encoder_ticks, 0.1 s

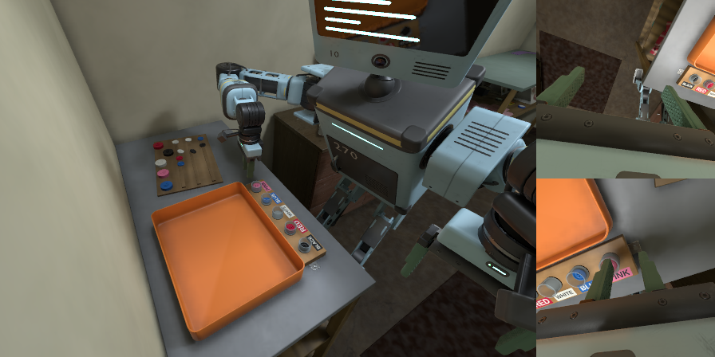R joints 125 62 -93 137 -91 89 -87, 374 -245 90, 5 -2 -100, -30 -95 0, 37. L joints 0 125 49 100 -59 96 -145, 461 363 299, 0 1 -100, 0 -100 -1, 110. Torso joints 357. Base. Camera 748 319 628, -48 -59 -65, -78 62 3
3472,2749,989,3610,1011,3065,1056,37,2049,3468,2602,3184,1378,3145,393,110,357,0,0,2048

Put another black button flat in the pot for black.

3501,2853,977,3598,1004,3071,941,37,2050,3468,2602,3184,1378,3146,392,110,357,0,0,2048
